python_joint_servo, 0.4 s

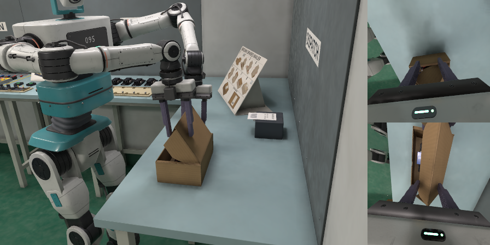R joints 92 20 -92 81 -92 85 -41, 535 -76 155, 9 2 -100, 98 20 9, 61. L joints 106 25 -125 91 -70 53 -23, 499 102 89, 4 -16 -99, 98 21 0, 60. Torso joints 388. Base. Camera 970 -876 564, -43 82 -38, 89 45 -5
right.servo_j([1.599, 0.358, -1.614, 1.408, -1.604, 1.484, -0.724])
right.gripper.move(0.061)
left.servo_j([1.844, 0.441, -2.188, 1.587, -1.230, 0.930, -0.394])
left.gripper.move(0.060)
torso.move(0.388)
base.move(0.000, 0.000, 0.000)

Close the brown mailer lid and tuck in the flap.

right.servo_j([1.574, 0.413, -1.640, 1.540, -1.681, 1.417, -0.644])
right.gripper.move(0.060)
left.servo_j([1.829, 0.430, -2.199, 1.580, -1.240, 0.922, -0.390])
torso.move(0.387)
